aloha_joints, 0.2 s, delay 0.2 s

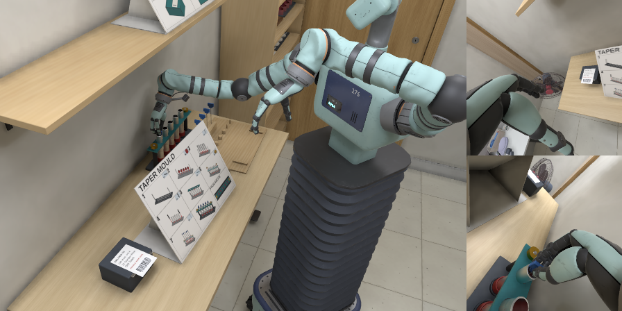R joints 27 41 22 59 88 -96 -31, 496 -510 163, 4 2 -100, 84 54 4, 1, tips 12 33 105, 20 46 106, 5 48 105. L joints 123 64 -86 109 122 -96 101, 439 113 551, 0 0 -100, -100 0 0, 81, tips 13 10 103, 18 -89 104, 3 -90 105. Torso joints 430. Base. Camera 949 743 1067, -43 -67 -61, -86 51 5
[2.145, 1.116, -1.494, 1.897, 2.127, -1.667, 1.756, 1.00, 0.013, 0.010, 0.103, 0.018, -0.089, 0.104, 0.003, -0.090, 0.105, 0.464, 0.707, 0.376, 1.023, 1.535, -1.676, -0.544, 0.02, 0.012, 0.033, 0.105, 0.020, 0.046, 0.106, 0.005, 0.048, 0.105, 0.430, 0.000, 0.000, 0.000]

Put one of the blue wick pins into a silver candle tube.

[2.145, 1.115, -1.494, 1.897, 2.127, -1.667, 1.757, 1.00, 0.013, 0.010, 0.103, 0.018, -0.089, 0.104, 0.003, -0.090, 0.105, 0.463, 0.703, 0.376, 1.012, 1.528, -1.664, -0.559, 0.00, 0.014, 0.046, 0.100, 0.018, 0.039, 0.103, 0.005, 0.043, 0.103, 0.430, 0.000, 0.000, 0.000]
